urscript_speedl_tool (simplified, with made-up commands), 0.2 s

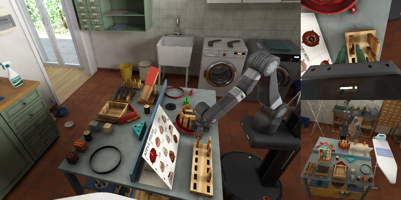R 273 858 756, 1 100 0, 97 0 -26, 26. Base. Camera 979, -2 59 81, 100 4 0

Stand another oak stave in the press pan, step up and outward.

speedl(in_tool([-0.001, 0.001, 0.002, -0.01, 0.01, 0.00]), a=5)
rq_move(255)
set_base([0.000, 0.000, 0.00])
